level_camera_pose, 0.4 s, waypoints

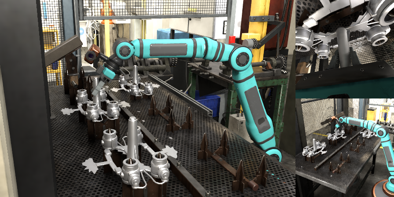R -230 419 1357, -56 81 -14, 24 0 -97, 30. Camera 1480, 0 31 95, 100 -1 0
R442605589444581486524500403030

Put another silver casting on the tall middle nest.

R443607589444582486524500403000
